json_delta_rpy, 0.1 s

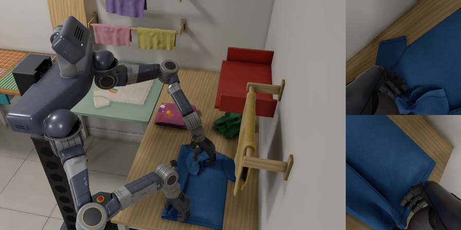R 464 -198 834, -39 0 -92, 92 0 -39, 42, tips 15 18 124, 20 75 125, 4 76 125, -13 76 122, -28 77 109. L 550 89 834, -26 0 -96, -96 0 26, 43, tips 15 -18 124, 21 -75 126, 4 -75 125, -13 -76 121, -27 -78 109. Base. Camera 591 -945 1982, -13 75 -64, 99 17 0

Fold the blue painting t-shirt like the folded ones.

{"right": {"position": {"x": 4.7, "y": 0.3, "z": -0.5}, "rotation": {"roll": -0.1, "pitch": -1.5, "yaw": 0.0}}, "left": {"position": {"x": 5.5, "y": -0.4, "z": 0.9}, "rotation": {"roll": -0.1, "pitch": -1.1, "yaw": 0.1}}}
